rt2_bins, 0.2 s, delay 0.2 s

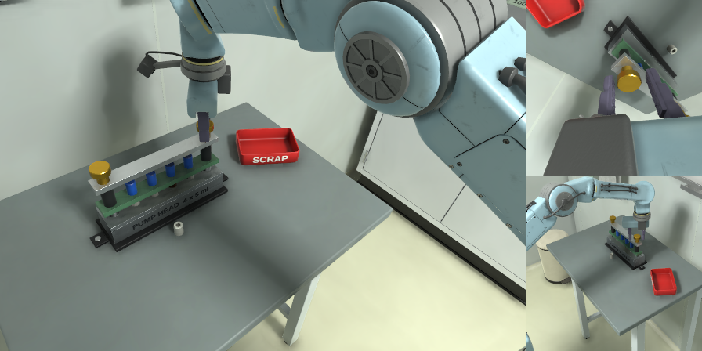R 740 41 148, 0 0 -100, -80 59 0, 40. Camera 297 335 527, 50 -52 -69, -65 -75 8

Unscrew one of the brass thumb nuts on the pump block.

0 124 128 129 128 128 66 177
